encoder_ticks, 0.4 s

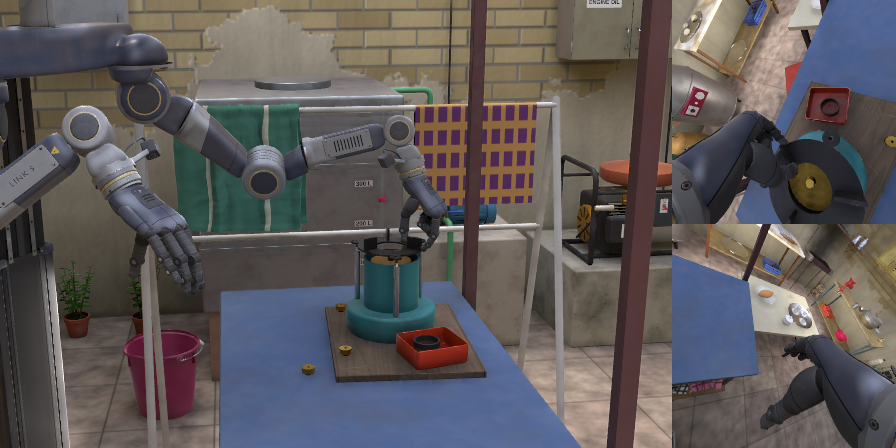R joints 54 57 -66 120 40 -98 40, 463 -203 331, 0 0 -100, 100 0 0, 96, tips 15 -12 123, 21 106 124, 4 106 125, -13 107 122, -28 104 102. L joints 45 58 -23 49 29 -86 -25, 560 498 220, -29 -2 -96, -96 -3 29, 18, tips 16 -24 125, 15 -69 125, 7 -45 63, -10 -43 56, -22 -42 50. Torso joints 715. Base. Camera 1268 -1162 735, -46 85 -26, 88 48 -1
2665,2691,1297,3412,2498,929,2509,96,15,-12,123,21,106,124,4,106,125,-13,107,122,-28,104,102,2556,2712,1786,2601,2376,1071,1769,18,16,-24,125,15,-69,125,7,-45,63,-10,-43,56,-22,-42,50,715,0,0,2048

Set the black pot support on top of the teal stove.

2666,2691,1297,3413,2498,929,2508,96,15,-12,123,21,106,124,4,106,125,-13,107,122,-28,104,102,2554,2705,1785,2588,2373,1087,1764,3,17,-42,120,17,-54,121,7,-45,63,-10,-43,56,-22,-42,50,715,0,0,2048
